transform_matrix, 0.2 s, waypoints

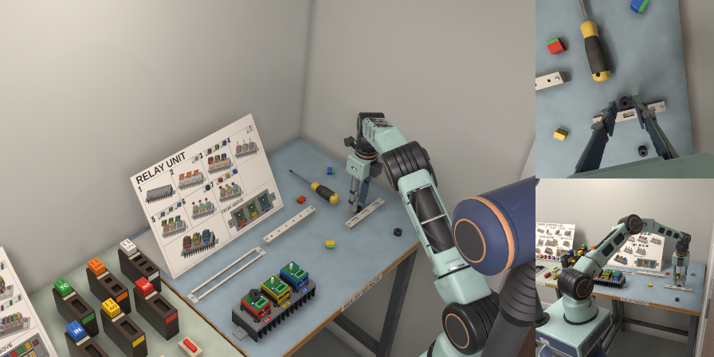R 613 -275 38, 0 0 -100, 11 -99 0, 36. Base. Camera -337 883 1382, 58 -49 -65, -62 -78 4
matrix: 0.993 0.114 -0.004 0.613 0.114 -0.993 -0.003 -0.275 -0.005 0.003 -1.000 0.038; gripper: 0.036
base: 0.000 0.000 0.000

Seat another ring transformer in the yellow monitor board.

matrix: 0.994 0.114 0.001 0.613 0.114 -0.994 0.001 -0.275 0.002 -0.001 -1.000 0.025
